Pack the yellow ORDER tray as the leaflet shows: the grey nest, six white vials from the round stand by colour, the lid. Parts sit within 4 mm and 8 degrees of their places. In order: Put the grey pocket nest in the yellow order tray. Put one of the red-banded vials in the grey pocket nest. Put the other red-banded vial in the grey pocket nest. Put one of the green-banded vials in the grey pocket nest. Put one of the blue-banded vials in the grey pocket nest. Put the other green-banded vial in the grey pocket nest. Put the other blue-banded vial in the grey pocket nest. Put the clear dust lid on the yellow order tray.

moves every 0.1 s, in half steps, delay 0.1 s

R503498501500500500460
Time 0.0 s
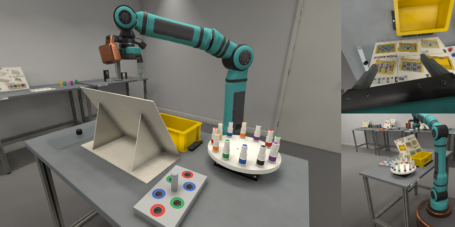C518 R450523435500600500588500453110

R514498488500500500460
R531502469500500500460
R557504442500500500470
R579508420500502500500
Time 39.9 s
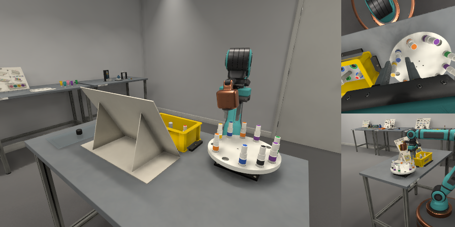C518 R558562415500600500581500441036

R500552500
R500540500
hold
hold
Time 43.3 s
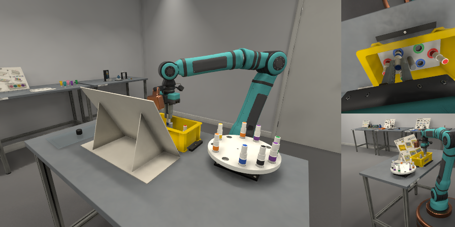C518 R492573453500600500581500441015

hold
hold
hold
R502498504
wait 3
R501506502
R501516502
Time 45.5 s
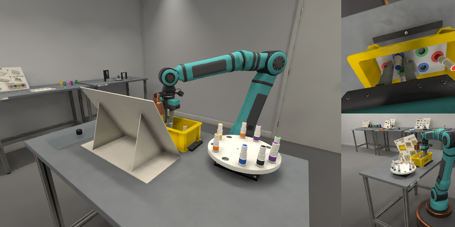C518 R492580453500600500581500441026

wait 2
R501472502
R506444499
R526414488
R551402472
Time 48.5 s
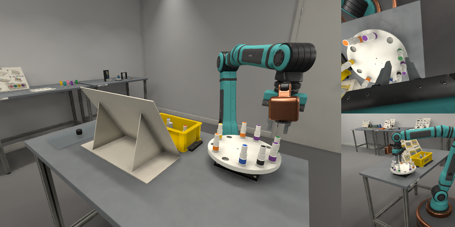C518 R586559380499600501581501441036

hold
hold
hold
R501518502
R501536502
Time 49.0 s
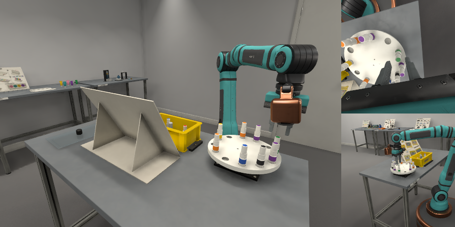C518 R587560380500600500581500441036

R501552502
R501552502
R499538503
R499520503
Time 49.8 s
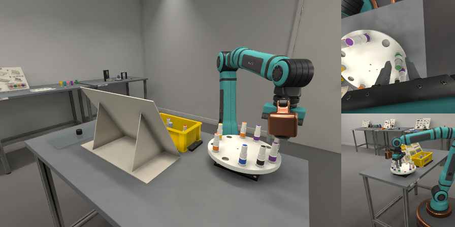C518 R587570380500600500581500441023

hold
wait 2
R499472503
R496444505
R478412514
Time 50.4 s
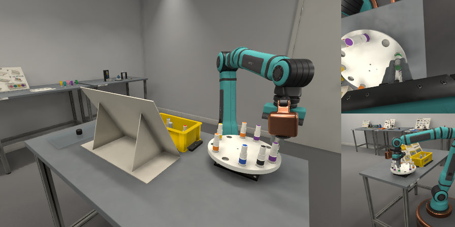C518 R587568380500600500581500441015

R455398529
R424406548
R401426561
R386452571
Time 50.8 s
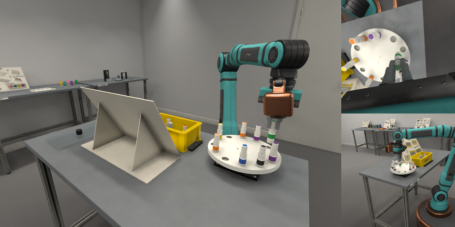C518 R579553385500600500581500441015

R379470575
R377480576501500502500
R379486575
R382488571
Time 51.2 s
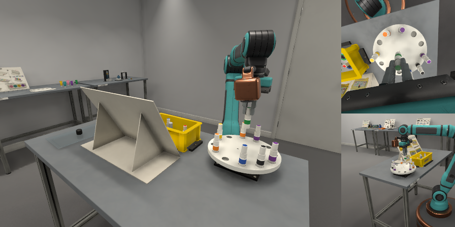C518 R562548399501600499581499441015

R385488569
R389488568
R391488567
R392490566
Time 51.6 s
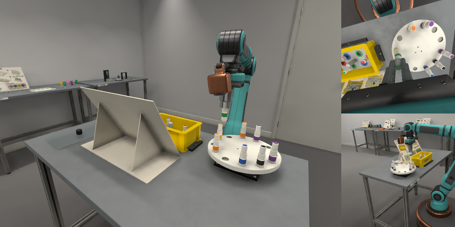C518 R545546413501600499581499441015

R390490565
R388492566
R386500567
R385510569
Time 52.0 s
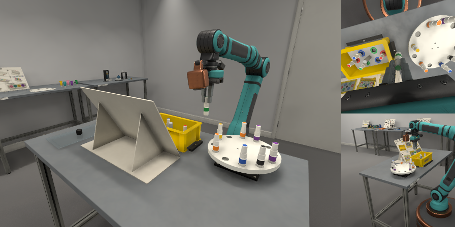C518 R529544425500600499581499441015

R391534567
R398562563
R414594551
R437620539
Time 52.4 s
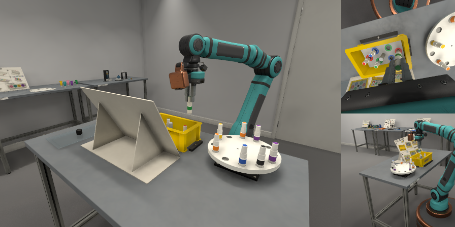C518 R515548436500600499581499441015

R460624526
R478614514
R490582508
R497546504
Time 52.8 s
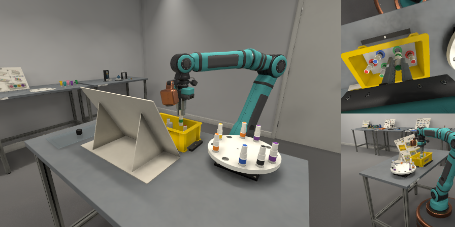C518 R507569442500600500581500441015

hold
hold
hold
hold
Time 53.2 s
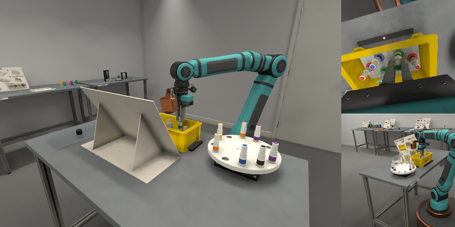C518 R507573442500600500581500441015

R500508500
R500518500
R500526500
R501528502
R501528502
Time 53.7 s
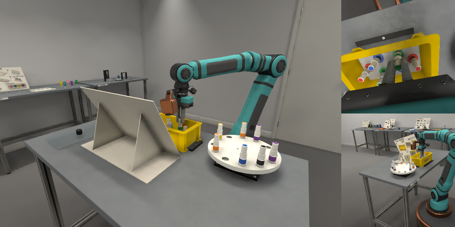C518 R507576442500600500581500441015

R501526502
R501518502
hold
hold
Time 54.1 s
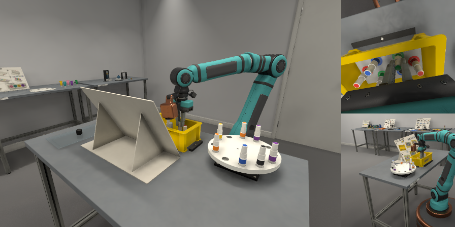C518 R507580442500600500581500441015

hold
R501500502500500500511
hold
hold
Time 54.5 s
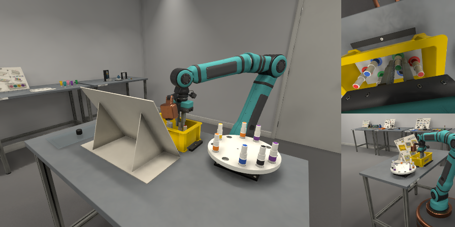C518 R507580442500600500581500441026

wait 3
R498474501
R501448497
R515416482
R532402462
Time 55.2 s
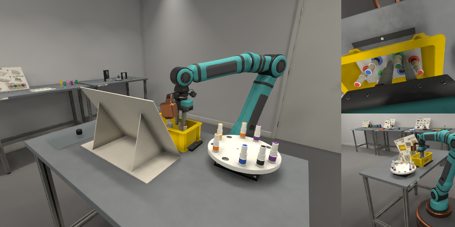C518 R507576442500600500581500441026

R552410437
R569428417499500498510
R579452402
R586468394499500498500
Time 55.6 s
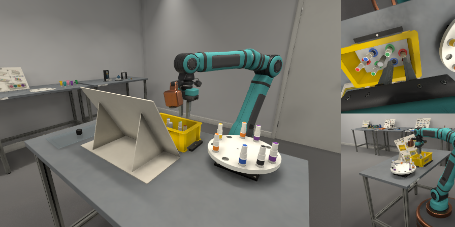C518 R514562431499600500581501441036

R588478390
R590484389
R590488389
R590488389
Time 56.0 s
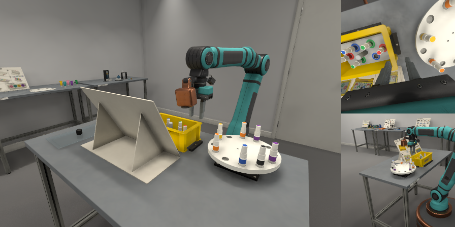C518 R525559411499600501581501441036

R592488388
R592488388
R592488388
R590490389
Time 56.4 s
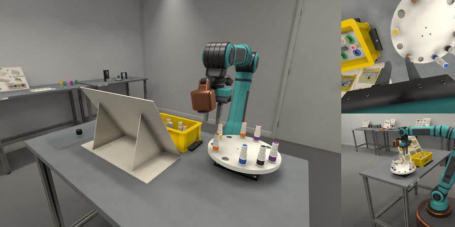C518 R535557394499600501581501441036

R589494388
R587502393
R574518410
R556528435
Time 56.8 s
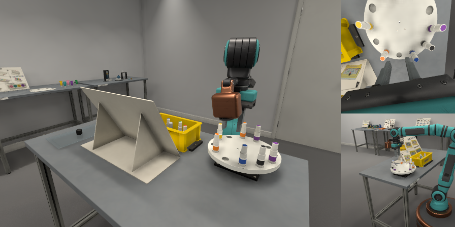C518 R548556372499600501581501441036

R533526464
R515516482
hold
hold
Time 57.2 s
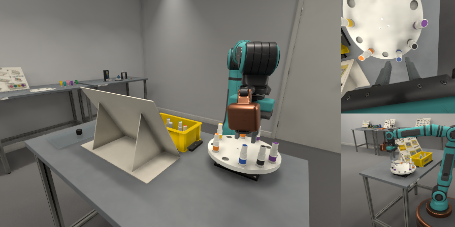C518 R553560365500600500581500441036

hold
R501518502
R501536502
R501552502
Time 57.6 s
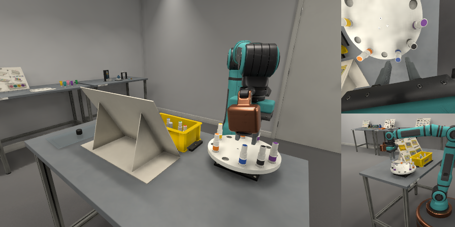C518 R553562365500600500581500441036

R499552503
R500538504
R499520503
hold
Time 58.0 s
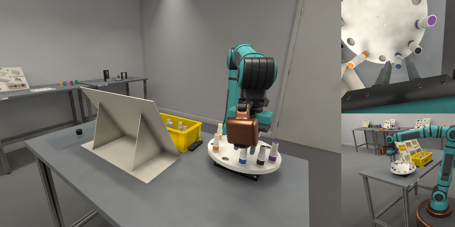C518 R553569365500600500581500441036

R501500502500500500464
hold
hold
hold
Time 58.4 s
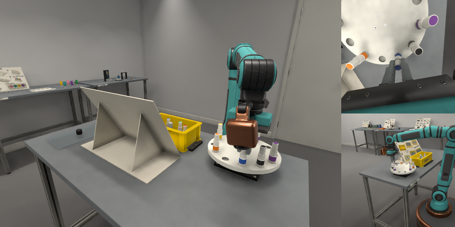C518 R553570365500600500581500441015

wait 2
R501474502
R499448503
R493410508
R485390518
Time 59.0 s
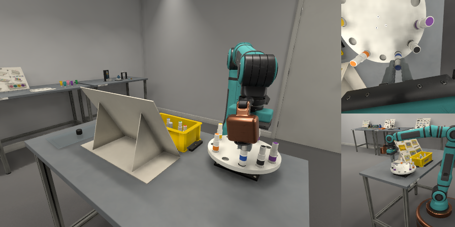C518 R553563365500600500581500441015

R465386535
R445398553
R423430572
R410462586
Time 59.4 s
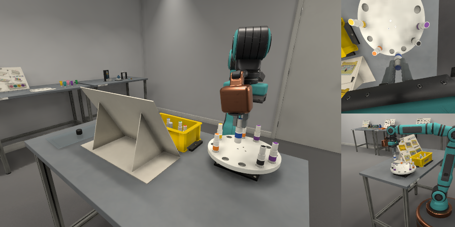C518 R546547373500600500581499441015

R402494592
R400512596
R397522595
R397526595
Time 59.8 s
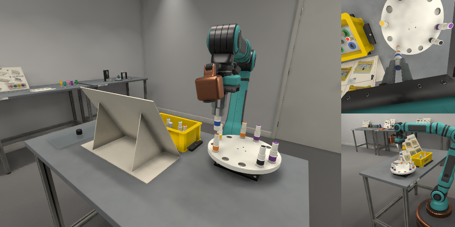C518 R534546387501600500581499441015

R397528595
R400530596
R400530596
R400532596
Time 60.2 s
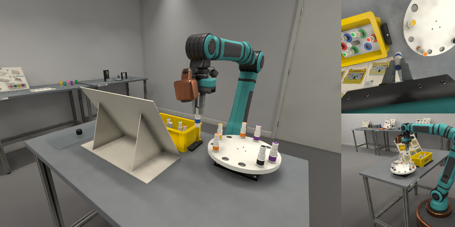C518 R518552406501600499581499441015

R400538593
R404548591
R412566585
R424582573
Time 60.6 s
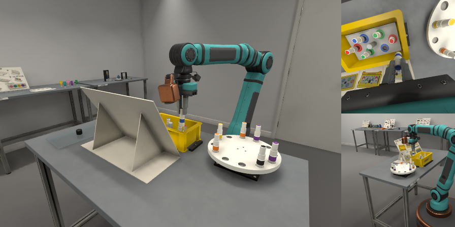C518 R504559422501600499581499441015

R446588552
R467580532
R485556515
hold
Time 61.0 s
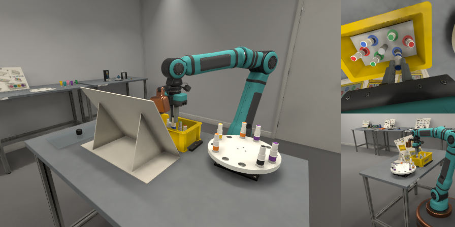C518 R498572430500600500581500441015

hold
hold
hold
hold
R501508502
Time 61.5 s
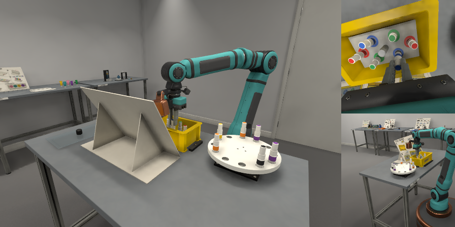C518 R498573430500600500581500441015

R501518502
R501524502
R501526502
R502526504
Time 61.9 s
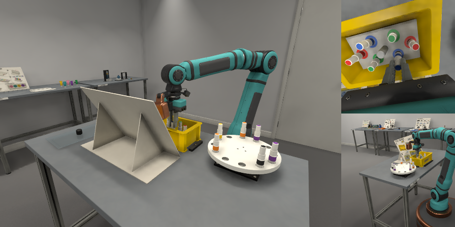C518 R498577430500600500581500441015

R502526504
R501520502
hold
hold
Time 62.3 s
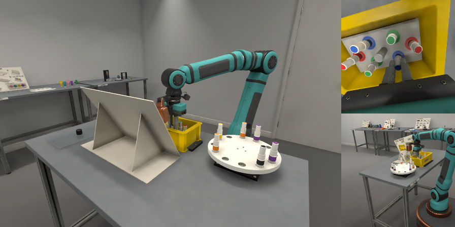C518 R498580430500600500581500441015

hold
R501500502500500500511
hold
hold
hold
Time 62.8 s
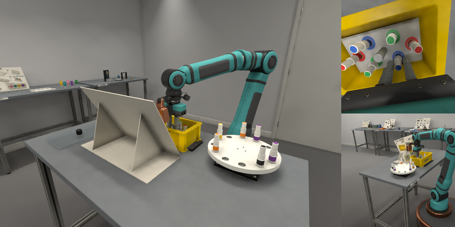C518 R498580430500600500581500441026

hold
hold
R501474502
R498446501
R489410504
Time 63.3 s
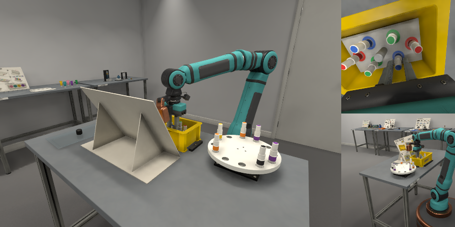C518 R498577430500600500581500441026

R473390505498500501500
R443390513496500502500
R416404516495500503530
R389426522493500504500
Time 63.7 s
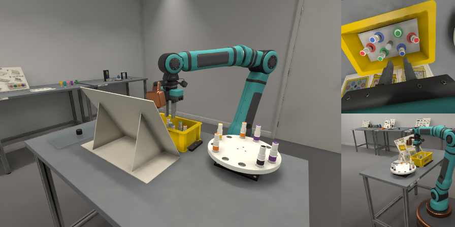C518 R491561432499600499581500441026

R375444525491500505500
R367460527491500505500
R362468527489500506500
R360474528490498508500
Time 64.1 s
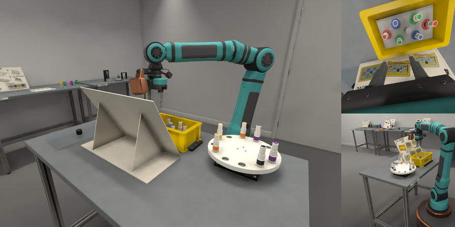C518 R471553438497600494581499441056

R360476528490496508500
R363478529490496508500
R363478529490496508500
R363478529490496508500
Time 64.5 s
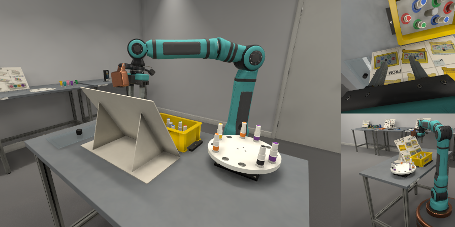C518 R449549445493599488582499443056

R361478530492494507500
R361482530492494507500
R363486529494494506500
R364492526496496505500
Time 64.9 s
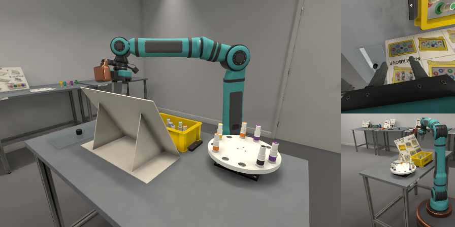C518 R429547451490598484584499445056

R365498524497496504500
R364506517
R365518512
R372536499500498500500
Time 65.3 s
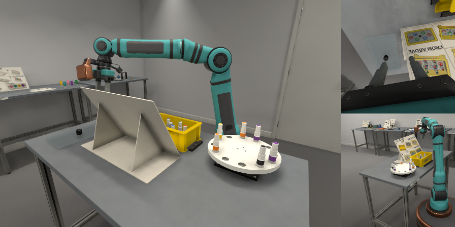C518 R404547456489598482585500447056

R382554485
R399576466
R416592455
R433606452
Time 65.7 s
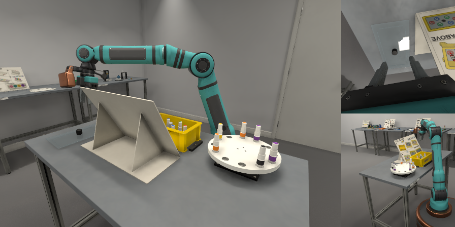C518 R388556453490598482585499448056

R447612458
R465604469
R481588481
R492556493
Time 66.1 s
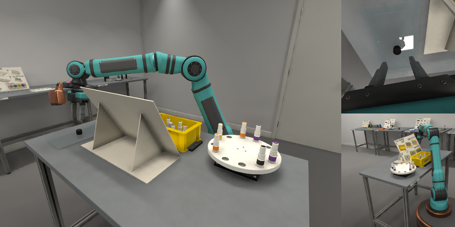C518 R378576446490598482585499448056

hold
hold
R503498501
hold
hold
